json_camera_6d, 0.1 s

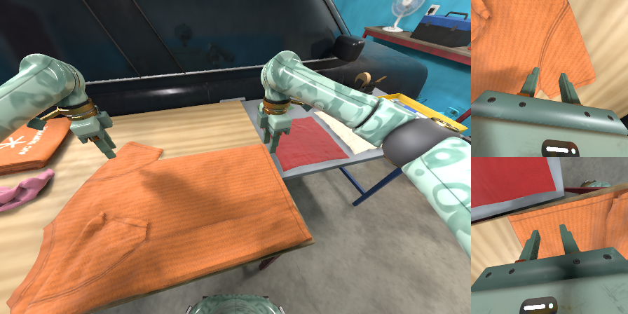R 109 -40 505, 2 72 69, 24 67 -70, 39. L -387 -22 487, 1 71 70, -49 -61 63, 39. Base. Head 0 49. Camera 1249, 0 -66 -75
{"right": {"position": [0.109, -0.040, 0.505], "rotation": [0.970, -0.183, 0.161, 0.243, 0.666, -0.705], "gripper": 0.039}, "left": {"position": [-0.387, -0.022, 0.487], "rotation": [-0.874, 0.351, -0.337, -0.486, -0.609, 0.627], "gripper": 0.039}, "base": [0.000, 0.000, 0.000], "head": [0.000, 0.850]}

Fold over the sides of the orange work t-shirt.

{"right": {"position": [0.101, -0.060, 0.526], "rotation": [0.970, -0.187, 0.157, 0.243, 0.684, -0.688], "gripper": 0.039}, "left": {"position": [-0.392, -0.048, 0.513], "rotation": [-0.913, 0.300, -0.277, -0.408, -0.654, 0.637], "gripper": 0.039}, "base": [0.000, 0.000, 0.000], "head": [0.000, 0.848]}
